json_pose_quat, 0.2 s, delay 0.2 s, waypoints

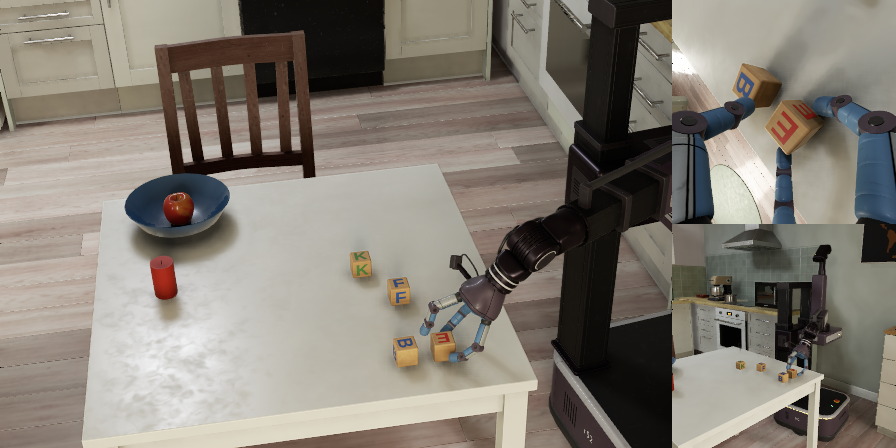R 233 -717 40, -9 -65 -75, 10 75 -66, 65, tips 0 -40 146, 36 20 146, -35 20 147. Camera 1657 -1276 1280, -82 21 -54, 28 96 -5
{"arm": {"position": [0.233, -0.717, 0.040], "rotation": [0.027, -0.063, -0.934, 0.351], "gripper": 0.065, "thumb": [0.000, -0.040, 0.146], "index": [0.036, 0.020, 0.146], "middle": [-0.035, 0.020, 0.147]}}

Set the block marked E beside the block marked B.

{"arm": {"position": [0.243, -0.649, 0.093], "rotation": [0.034, -0.060, -0.873, 0.483], "thumb": [0.000, -0.039, 0.147], "index": [0.035, 0.020, 0.146]}}
